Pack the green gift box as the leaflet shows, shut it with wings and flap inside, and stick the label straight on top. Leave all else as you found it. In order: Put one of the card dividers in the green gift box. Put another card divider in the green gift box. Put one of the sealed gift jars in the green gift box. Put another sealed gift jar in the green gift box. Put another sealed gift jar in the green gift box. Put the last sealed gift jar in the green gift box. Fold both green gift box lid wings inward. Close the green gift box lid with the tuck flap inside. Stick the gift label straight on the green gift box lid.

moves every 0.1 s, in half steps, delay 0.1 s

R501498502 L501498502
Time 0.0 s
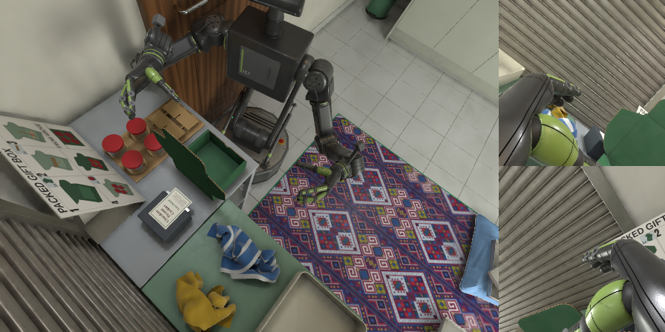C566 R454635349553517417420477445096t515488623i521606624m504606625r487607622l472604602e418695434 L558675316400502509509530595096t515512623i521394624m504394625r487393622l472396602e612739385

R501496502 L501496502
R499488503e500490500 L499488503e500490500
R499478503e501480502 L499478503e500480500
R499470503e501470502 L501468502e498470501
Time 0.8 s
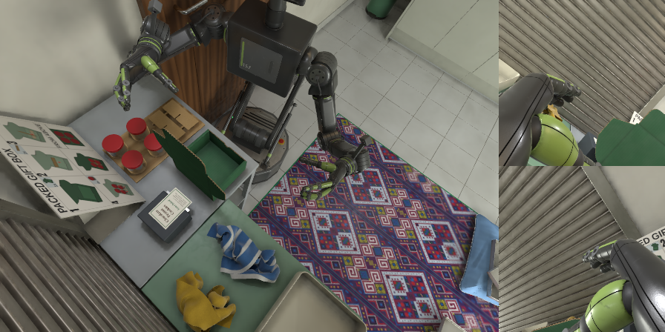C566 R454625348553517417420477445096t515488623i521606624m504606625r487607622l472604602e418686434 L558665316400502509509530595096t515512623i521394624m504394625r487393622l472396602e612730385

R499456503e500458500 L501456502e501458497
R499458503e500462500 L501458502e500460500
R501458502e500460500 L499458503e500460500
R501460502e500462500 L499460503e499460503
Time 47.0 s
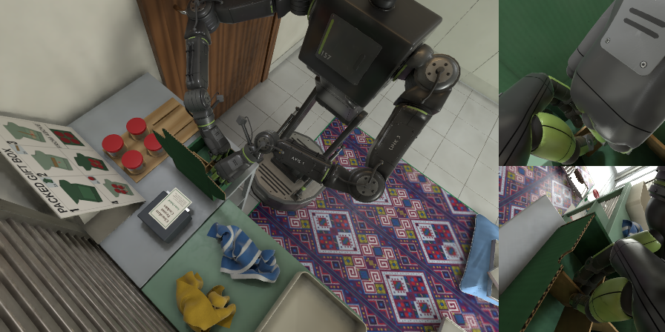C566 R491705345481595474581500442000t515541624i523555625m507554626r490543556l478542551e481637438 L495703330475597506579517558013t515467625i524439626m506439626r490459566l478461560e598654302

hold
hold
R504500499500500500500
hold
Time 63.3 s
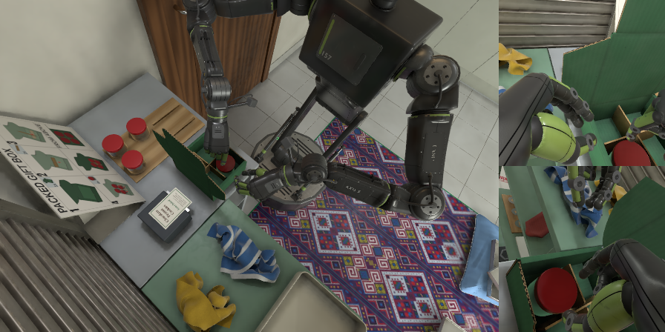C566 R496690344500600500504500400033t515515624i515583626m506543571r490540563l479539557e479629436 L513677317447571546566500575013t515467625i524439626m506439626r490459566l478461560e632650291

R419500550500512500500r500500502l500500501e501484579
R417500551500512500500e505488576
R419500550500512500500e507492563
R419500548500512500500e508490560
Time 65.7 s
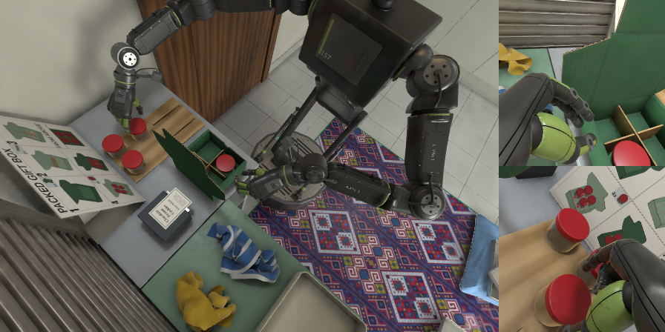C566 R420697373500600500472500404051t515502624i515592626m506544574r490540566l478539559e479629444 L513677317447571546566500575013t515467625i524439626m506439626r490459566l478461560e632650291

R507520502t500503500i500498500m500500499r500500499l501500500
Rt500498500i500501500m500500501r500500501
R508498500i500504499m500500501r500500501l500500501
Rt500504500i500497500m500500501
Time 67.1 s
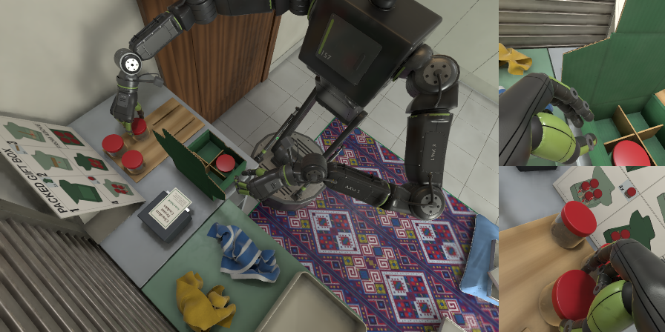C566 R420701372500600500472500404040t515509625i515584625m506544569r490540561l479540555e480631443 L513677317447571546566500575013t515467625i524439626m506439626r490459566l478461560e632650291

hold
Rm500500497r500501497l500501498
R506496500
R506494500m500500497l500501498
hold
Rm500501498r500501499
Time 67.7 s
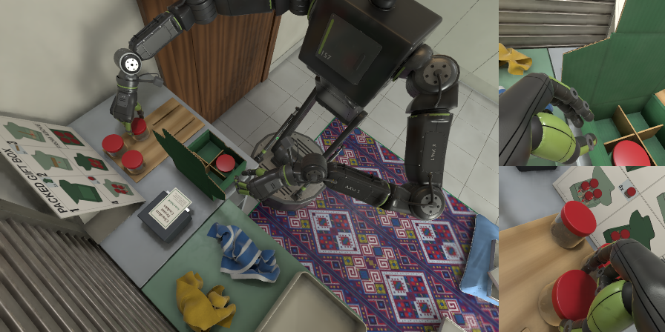C566 R420701372500600500472500404040t515509625i515584625m506544565r490541557l478541552e480631443 L513677317447571546566500575013t515467625i524439626m506439626r490459566l478461560e632650291

hold
hold
R506474500r499501499l500501499
R506448500
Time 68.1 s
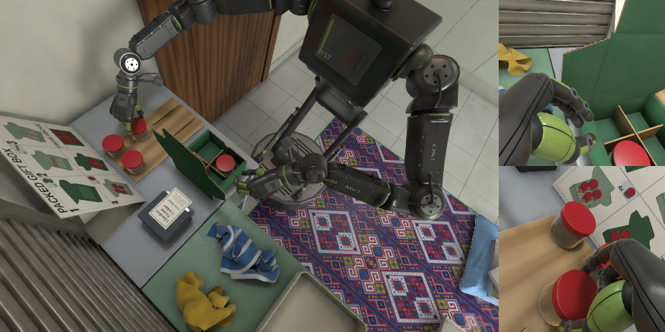C566 R420700373501600500472500404040t515509625i515584625m506545563r490542556l478541551e480631443 L513678317447571546566500575013t515467625i524439626m506439626r490459566l478461560e632650291

R508424500
R515418500
R537434493500496500500
R561462487500490500500e501484531
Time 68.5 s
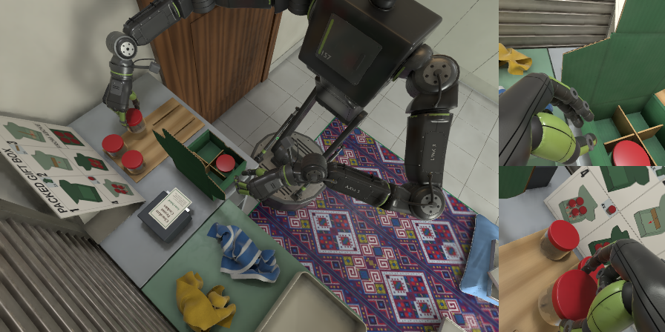C566 R421684372500600500472500404040t515509625i515584625m506545563r490543556l478542551e479625447 L513677317447571546566500575013t515467625i524439626m506439626r490459566l478461560e632650291

R580482481500486500500
R595492477502484499500
R604496476502484499500
R601496475500484500500
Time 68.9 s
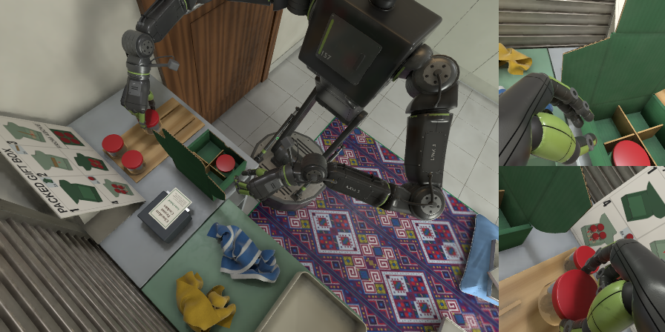C566 R439681368500600501483500401040t515509625i515584625m506545563r490543556l478542551e479621454 L513677317447571546566500575013t515467625i524439626m506439626r490459566l478461560e632650291

R602500472499484498500
R602502472501482497500e504502513
R601502469502482499500e501500502
R598504465500482500500e499502498
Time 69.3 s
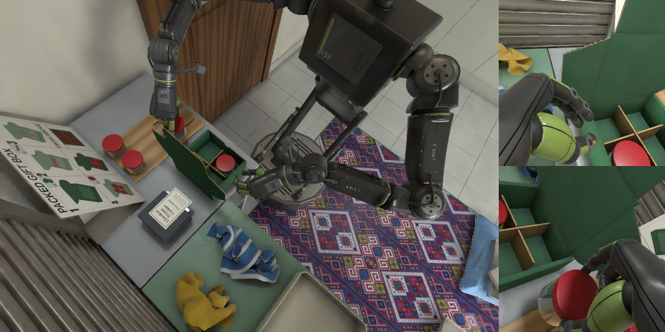C566 R460680362500600500496500400040t515509625i515584625m506545563r490543556l478542551e480621456 L513677317447571546566500575013t515467625i524439626m506439626r490459566l478461560e632650291

R598506465499482498500
R594504465500484500500
R577504472502486499500
R557504480501490497500
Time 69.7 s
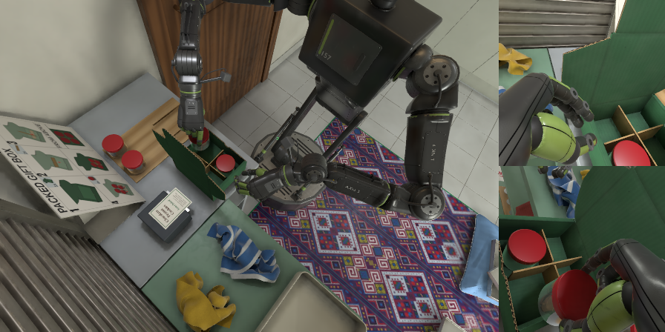C566 R480681355499600500508500400040t515509625i515584625m506545563r490543556l478542551e479621451 L513677317447571546566500575013t515467625i524439626m506439626r490459566l478461560e632650291

R532502488
hold
hold
hold
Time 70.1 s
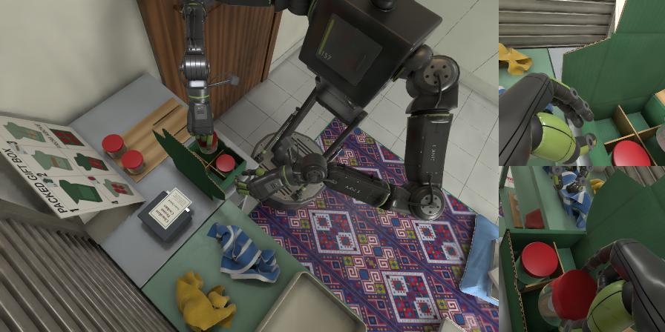C566 R485681353501600501511500401040t515509625i515584625m506545563r490543556l478542551e479622448 L513678317447571546566500575013t515467625i524439626m506439626r490459566l478461560e632650291

hold
hold
R506502498
hold
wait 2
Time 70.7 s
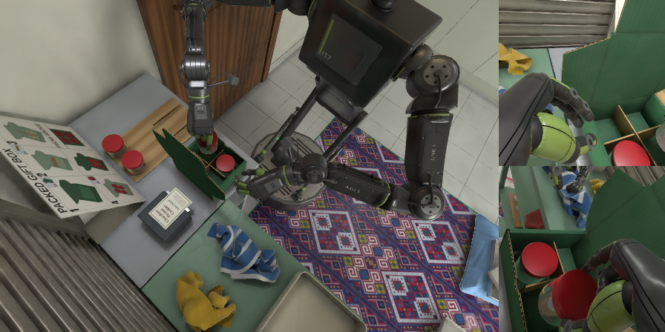C566 R485681353501600500511500401040t515509625i515584625m506545563r490543556l478542551e479622448 L513677317447571546566500575013t515467625i524439626m506439626r490459566l478461560e632650291

R506524498499498503500
R506548498
R506564500
R504568499e505522509
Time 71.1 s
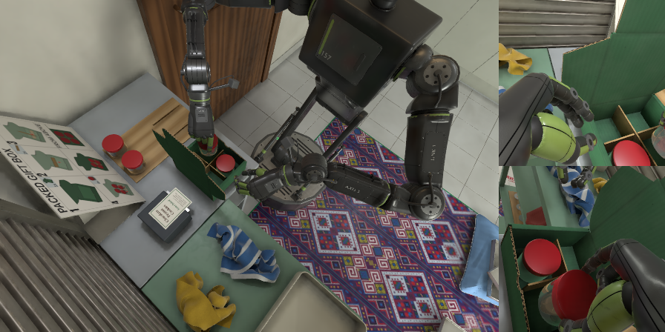C566 R485686353500600500512500401040t515509625i515584625m506545563r490543556l478542551e479625448 L513677317447571546566500575013t515467625i524439626m506439626r490459566l478461560e632650291

R504560499
R506544500
R506532500
R504524501t501513499i500487499
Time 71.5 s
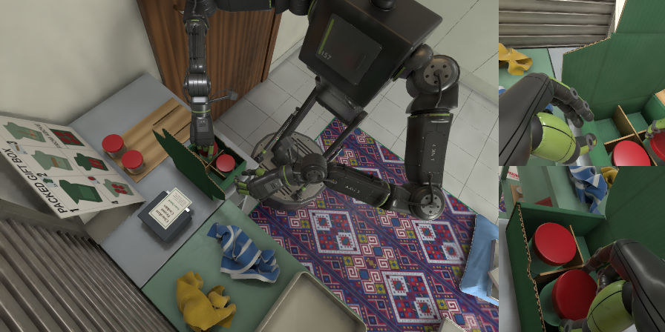C566 R485700353500600500512500401040t515509625i515584625m506545563r490543556l478542551e480630446 L513678317447571546566500575013t515467625i524439626m506439626r490459566l478461560e632650291

Rt500505500i500496500
R506506500t500499500i500501500
Rt500497500i501503500
R506504500t500498500
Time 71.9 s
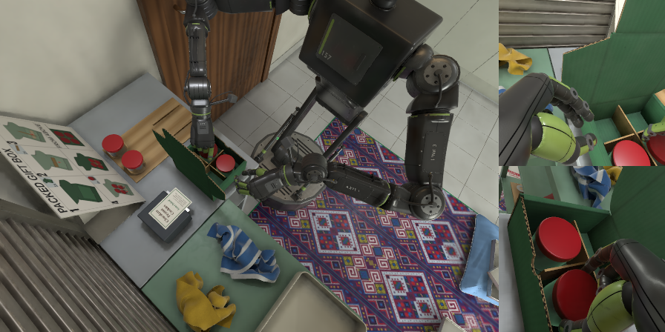C566 R485702353500600500512500401043t515508624i515586625m506545563r490543556l478542551e480631446 L513677317447571546566500575013t515467625i524439626m506439626r490459566l478461560e632650291

hold
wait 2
Rm500499503r500499502l500499502
R506496500m500499505r500500503l500498503
R506478500m500499505r500500503l501498503
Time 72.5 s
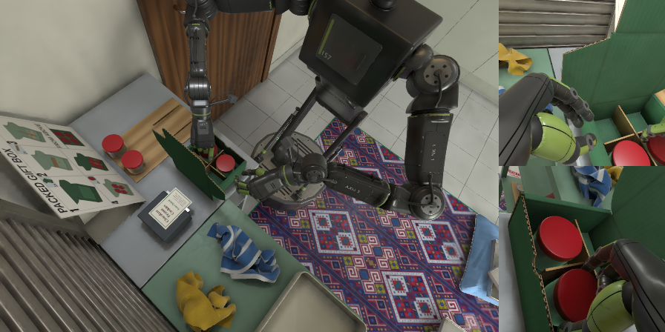C566 R485702353500600500512500401045t515506624i516588625m506544563r490542556l478542551e480631446 L513677317447571546566500575013t515467625i524439626m506439626r490459566l478461560e632650291

R506458498i499500500r500500502l501499502
R504448499500502500500m500500503r500500502l501499502
R501448502500504500500m500500504l501499504
R493466504499512496500m500500505r500500502
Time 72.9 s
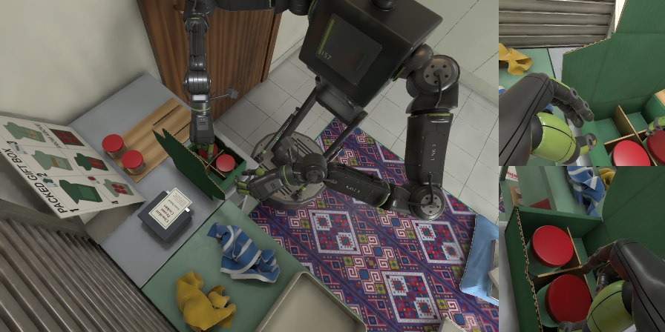C566 R485694353500600499511500401045t515506624i515588625m506543568r490542559l478540554e479628447 L513677317447571546566500575013t515467625i524439626m506439626r490459566l478461560e632650291

R483488507496522493500r500500502l500500504
R474500510495528491500r500500502l500500502
R472502511493532492500m500500501r500500502l500500502
R471500513493534492500m500500501r500500502
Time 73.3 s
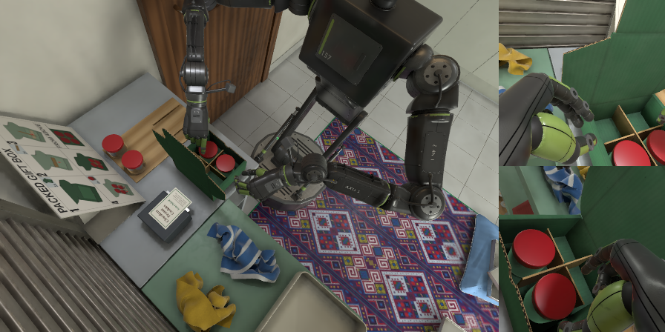C566 R481690354504600497496497400045t515506624i515588625m506543573r490542562l478539559e480626451 L513678317447571546566500575013t515467625i524439626m506439626r490459566l478461560e632650291

R471500513493534490500
R470502511493534490500r500499501e507496536
R470502511495534491500r500499501
R470502511493534492500
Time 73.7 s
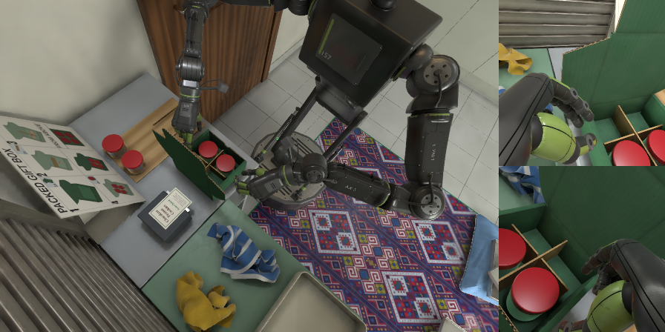C566 R472690357510599489466493406045t515506624i515588625m506543574r490541564l478539560e481626457 L513678317447571546566500575013t515467625i524439626m506439626r490459566l478461560e632650291

R473502513493534490500r500499501
R471502513493536490500
R471500513493536492500r500499501
R473502513495534491500
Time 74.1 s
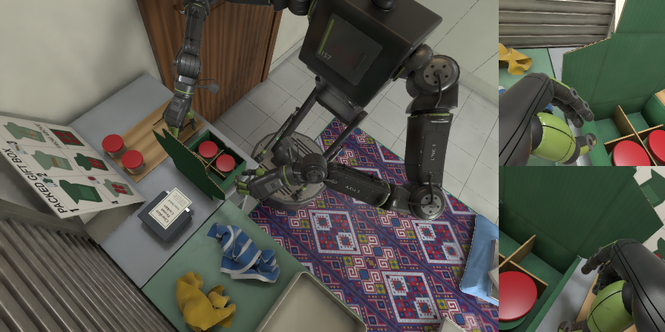C566 R465689359513597481445491417045t515506624i515588625m506543574r490540565l478539560e482628460 L513677317447571546566500575013t515467625i524439626m506439626r490459566l478461560e632650291

R472502511495534491500
R470504511493534490500
R470502511493534490500
R466500506493534492500
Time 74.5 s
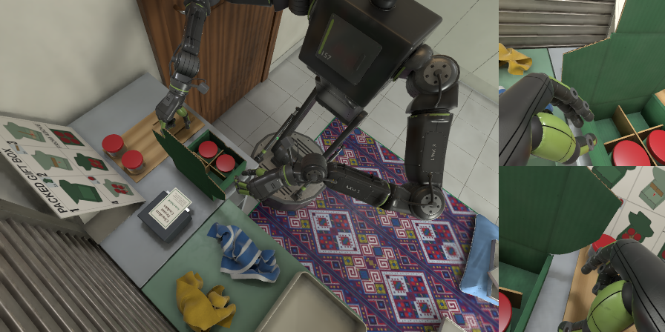C566 R457690362514595473424493435045t515506624i515588625m506543574r490540566l478539560e483629462 L513677317447571546566500575013t515467625i524439626m506439626r490459566l478461560e632650291

R458500494493534492500t500493500i500506500
R442500474495532491500t500491500i500508500
R428498455496528493500e488504449
R425494440496524495500
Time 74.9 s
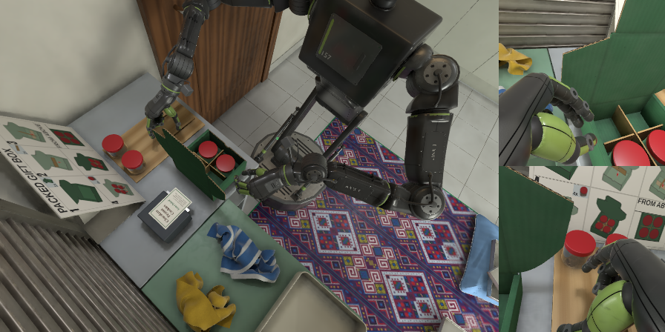C566 R446690360513593465410496457052t515501625i515593625m506543574r490540566l478539560e482632458 L513677318447571546566500575013t515467625i524439626m506439626r490459566l478461560e632650291

R425494433497518497500i500501500
R429494434497514497500
R437496440497512499500
R457506457498508501500
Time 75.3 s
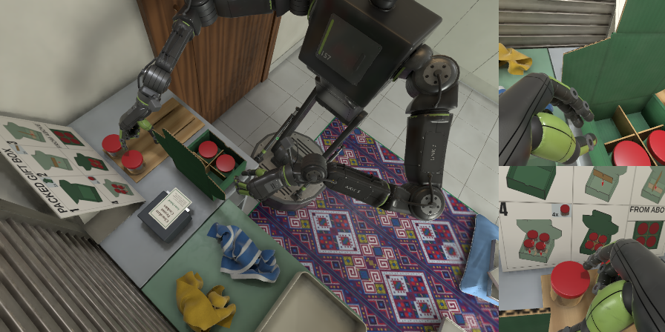C566 R429689346511591461404500471057t515497624i515596625m506543574r490540566l478539560e480633439 L513678317447571546566500575013t515467625i524439626m506439626r490459566l478461560e632650291

R480516477498504501500
R495514491
hold
hold
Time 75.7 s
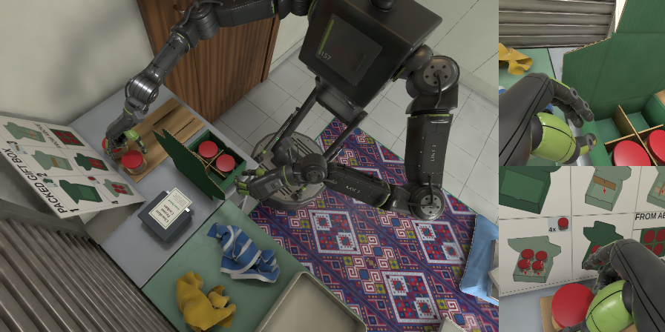C566 R421691340510591459403500475057t515497624i515596625m506543574r490540566l478539560e481634429 L513678317447571546566500575013t515467625i524439626m506439626r490459566l478461560e632650291

hold
R506510500500506500500t500505500i500495500
R506520500500512500500t500504501i500496501
R506528500500514500500t500504500i500496500
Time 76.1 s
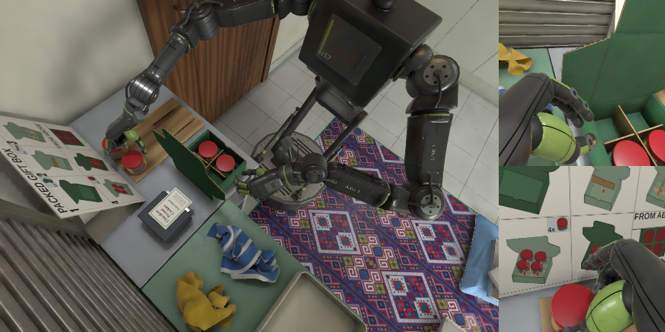C566 R421692340509591459403500477056t515498625i515595625m506543574r490540566l478539560e481635428 L513677317447571546566500575013t515467625i524439626m506439626r490459566l478461560e632650291

R506532500500512500500t500504500i501496500e505512494
R507532502t500510500i501489500m500500497r500501498l501500498
R506528500t500501500i500499500m500501500r500501500l501500500
R506518500t500497500i500503500m500500501r500500501
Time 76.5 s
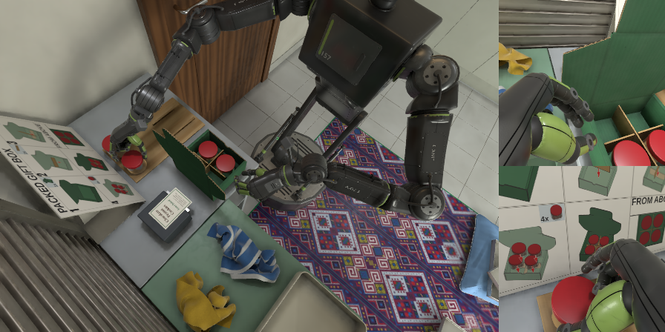C566 R421698340506591458401500485046t515505625i516588626m506543574r490540566l479539559e482637426 L513678317447571546566500575013t515467625i524439626m506439626r490459566l478461560e632650291

Ri499507499l500500501
Ri500503499
R507500502t500504500i500495500
Rt499510499i500488500
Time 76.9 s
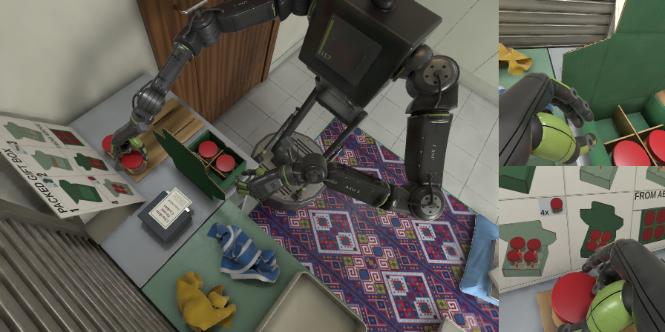C566 R421701340506591458401500485050t516502625i515591625m506543574r490540566l479539560e483638426 L513677317447571546566500575013t515467625i524439626m506439626r490459566l478461560e632650291

Ri500494500
Rt500504500i500499500
Rt501503500i501494500m500500499r500500499l500500499
Rt501509500i501485499m500500497r500500497l500500497
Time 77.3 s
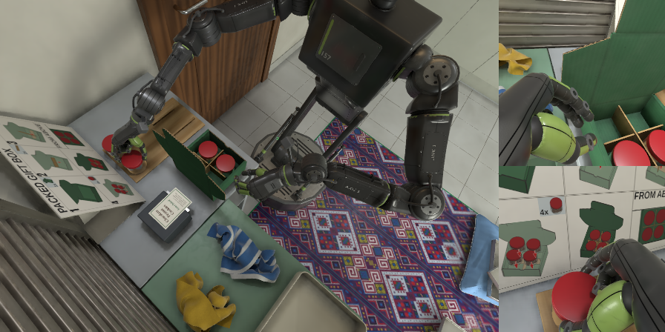C566 R421701340506591458401500485042t515508624i515586625m506543574r490540566l479539560e483638426 L513677317447571546566500575013t515467625i524439626m506439626r490459566l478461560e632650291

Rt501515499i501480498l501500497
Rt501516499i501483498m500500497r500500497
Rt501519498i501481498m500500497r500500497l501501497
Rm500500497
Rm500500497r500500497
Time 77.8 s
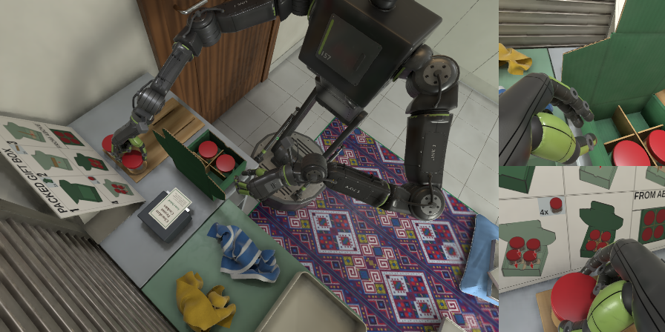C566 R421701340506591458401500485041t515508624i515583625m506543571r490540562l479539556e483638426 L513677317447571546566500575013t515467625i524439626m506439626r490459566l478461560e632650291

Rm500500497r500500497l500500498
hold
Rm500500497r500501497l500500498
R507498502
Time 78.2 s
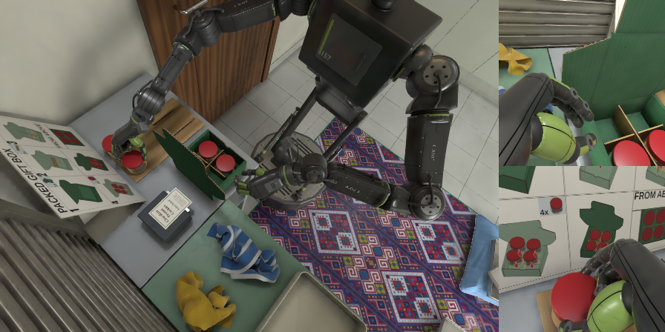C566 R421701340506591458401500485040t515508624i515583625m506544567r490540559l479540553e483638426 L513678317447571546566500575013t515467625i524439626m506439626r490459566l478461560e632650291

Rm500500497l500501498
hold
Rm500501498r500501499l500501499
hold
R507486502
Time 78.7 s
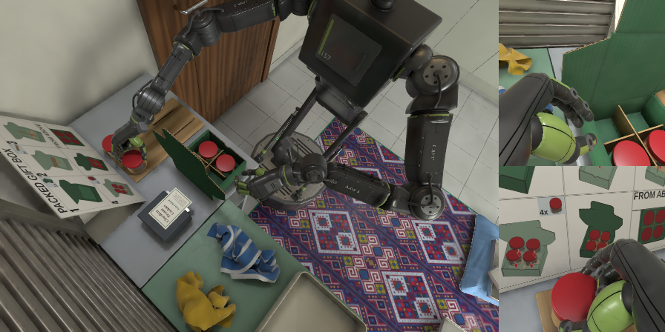C566 R421701340506591458401500485041t515508624i514583625m506544563r490541557l478541551e483638426 L513677317447571546566500575013t515467625i524439626m506439626r490459566l478461560e632650291

R507464502m500501500r499502499l500501500
R506440500
R509422501502500499500
R521424512
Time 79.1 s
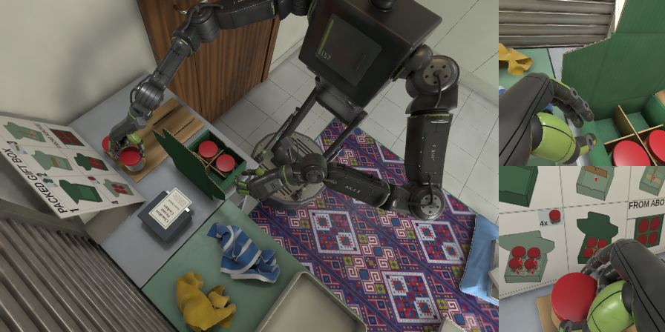C566 R421693340506591458401500485041t515508624i514583625m506545563r490543556l478542551e482635428 L513678317447571546566500575013t515467625i524439626m506439626r490459566l478461560e632650291

R540450529e490478562
R558476547e494486581
R571492560e499492592
R578500564
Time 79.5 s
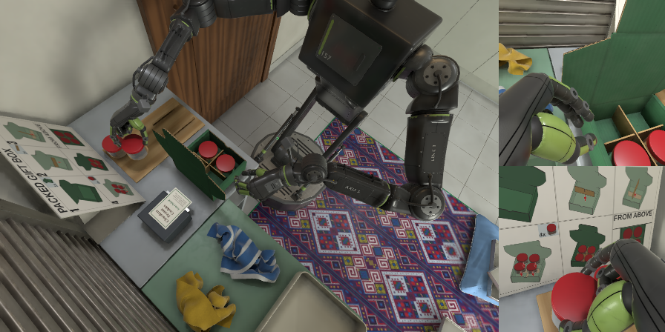C566 R430681348505591458401499486041t515508624i514583625m506545563r490543556l478542551e479629444 L513677317447571546566500575013t515467625i524439626m506439626r490459566l478461560e632650291

R583502564
R587500552501500497500
R596502533501502497500
R599504503
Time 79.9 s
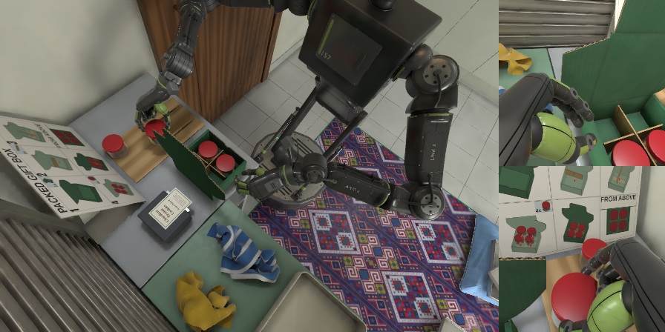C566 R445680360505591458401499486041t515508624i514583625m506545563r490543556l478542551e481629456 L513677318447571546566500575013t515467625i524439626m506439626r490459566l478461560e632650291

R595506468502502499500
R584508440502504499500e495516456
R577508426501504497500t500518499i502481498e494516441
R570506422499504498500e498516434
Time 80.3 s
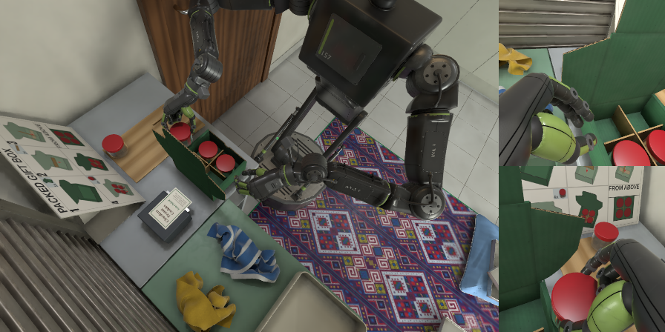C566 R464680355504591458401499489041t515508624i514583625m506545563r490543556l478542551e481632451 L513677317447571546566500575013t515467625i524439626m506439626r490459566l478461560e632650291

R568506422500504500500
R570504422
R569504424502504499500
R561504433500504500500
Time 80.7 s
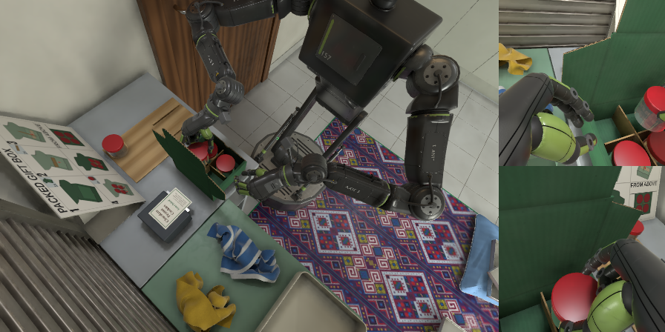C566 R479681338503591458400500491041t514508624i515583625m506545563r490543556l478542551e482637430 L513678317447571546566500575013t515467625i524439626m506439626r490459566l478461560e632650291

R547502448e510506465
R530502468500502500500e502496487
R515500487e497498509
hold
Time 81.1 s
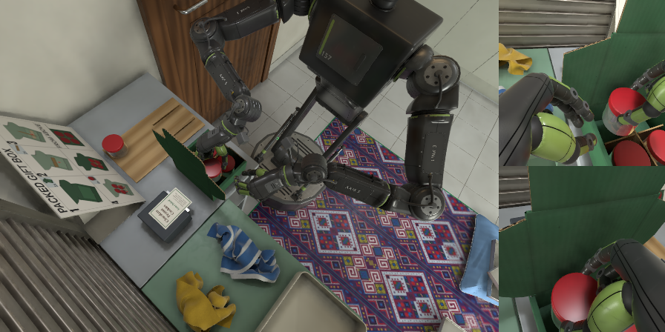C566 R489682326502591458400500494041t514508624i515583625m506545563r490543556l478542551e486639415 L513678317447571546566500575013t515467625i524439626m506439626r490459566l478461560e632650291

hold
hold
Rt502519498i502482498
hold
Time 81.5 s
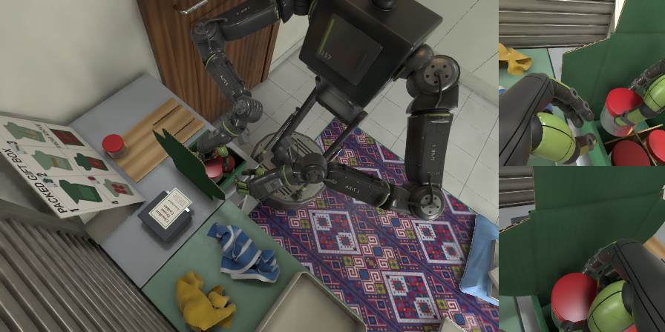C566 R489682326503591458400500494041t514508624i515583625m506545563r490543556l478542551e486639415 L513678317447571546566500575013t515467625i524439626m506439626r490459566l478461560e632650291

R501502497
R501502496
hold
hold
hold
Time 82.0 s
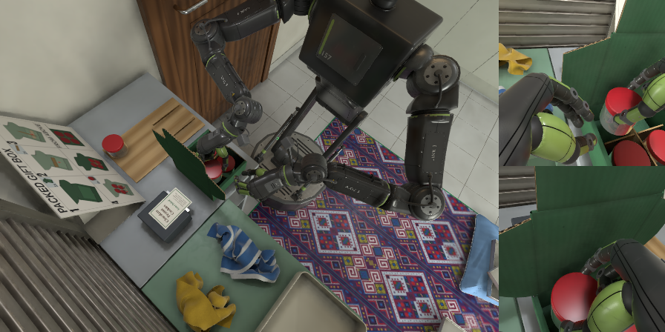C566 R489682326503591458400500494041t515508624i515583625m506545563r490543556l478542551e486640415 L513678317447571546566500575013t515467625i524439626m506439626r490459566l478461560e632650291

R496522499
R491544497498498501500
R493560498
R497566499
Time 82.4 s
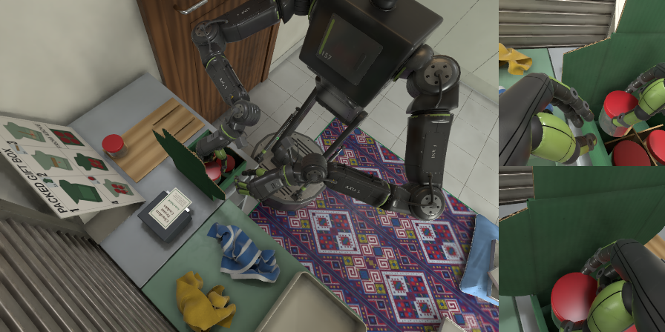C566 R488687325503591458400500493041t515508624i515583625m506545563r490543556l478542551e487642416 L513677317447571546566500575013t515467625i524439626m506439626r490459566l478461560e632650291

R502558499e501520523
R504546499t503519499i501482498e498512521
R504532499
R503522501t502514499i501486499
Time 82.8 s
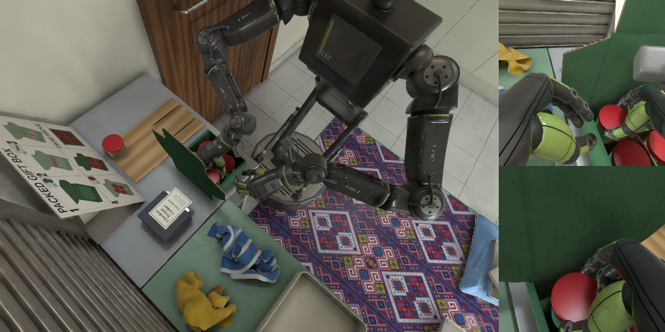C566 R487699325503591458400500493041t515508624i515583625m506545563r490543556l478542551e489647416 L513678317447571546566500575013t515467625i524439626m506439626r490459566l478461560e632650291

R502512499t500505500i501495500
Rt498499500i500501500
Rt498497500i500503500
Ri500503500
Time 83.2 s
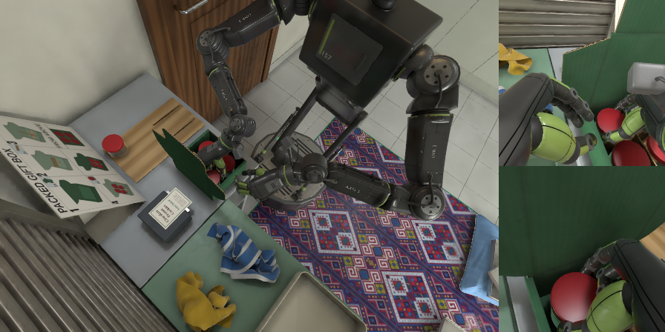C566 R487702325503590457400500493043t516507624i516584625m506545563r490543556l478542551e490648417 L513677317447571546566500575013t515467625i524439626m506439626r490459566l478461560e632650291

Rt499498500
hold
Ri500501500
Rt500501500i500502500m500499504r500499502l500499501
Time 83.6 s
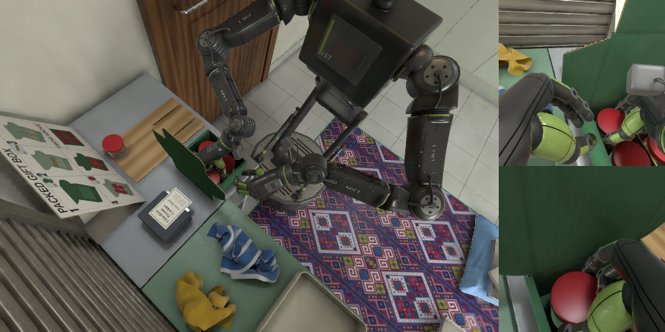C566 R487702325503591458400500493047t514504624i516586625m506545563r490543556l478542551e490648417 L513678317447571546566500575013t515467625i524439626m506439626r490459566l478461560e632650291

Ri500501500m500499506r500498506l501498505
Rt501502500m500500506r500499504l500499503
R502498499m500500506r501497504l501498505
R502478499m500499505r501498504l500500503
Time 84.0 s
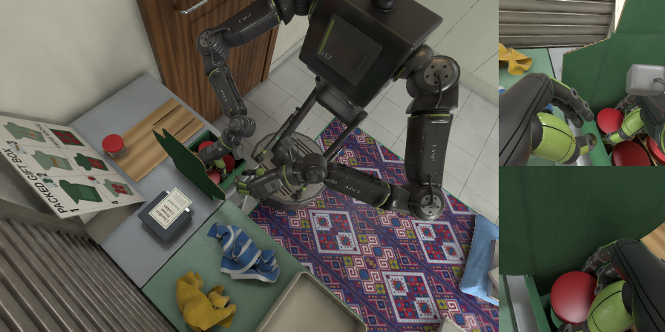C566 R487702325503591458400500493047t515504624i516588625m506544568r490541560l478540555e490648417 L513677317447571546566500575013t515467625i524439626m506439626r490459566l478461560e632650291

R503454501t500501500
R503444503503498501500r500500502l500500502
R499448509505496503500m500500501r499501502l501499502e477464526
R489468524511490507500
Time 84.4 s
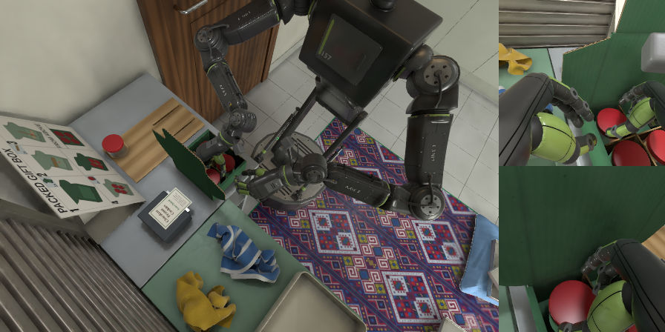C566 R487694326503591458400499492045t515505624i516588625m506543573r491539564l478540558e488645417 L513678317447571546566500575013t515467625i524439626m506439626r490459566l478461560e632650291

R479490540516484512500m500500501
R472500553522480516500
R470500559524476518500
R470500559524476518500
